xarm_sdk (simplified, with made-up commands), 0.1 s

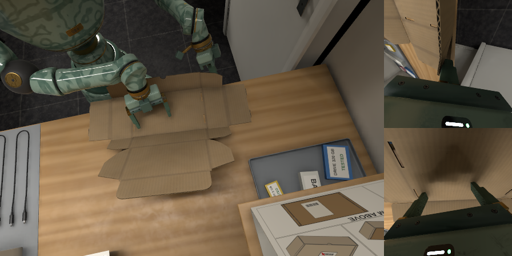R 526 31 818, 36 -11 -93, 28 96 0, 105. L 549 299 837, 57 0 -82, -65 61 -45, 0. Base. Camera 879 -12 1578, -30 16 -94, 61 79 -6
right.set_servo_cartesian([526.5, 31.5, 817.6, -179.9, 22.1, 163.8])
right.set_gripper_position(810)
left.set_servo_cartesian([549.0, 298.5, 836.7, -151.1, 20.1, -122.3])
left.set_gripper_position(0)
base.move(0.0, 0.0, 0.0)

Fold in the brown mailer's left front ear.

right.set_servo_cartesian([524.6, 30.7, 810.5, -179.3, 21.5, 164.9])
right.set_gripper_position(813)
left.set_servo_cartesian([564.1, 289.2, 842.0, -152.1, 13.7, -118.1])
left.set_gripper_position(2)
base.move(-0.1, 0.0, 0.0)
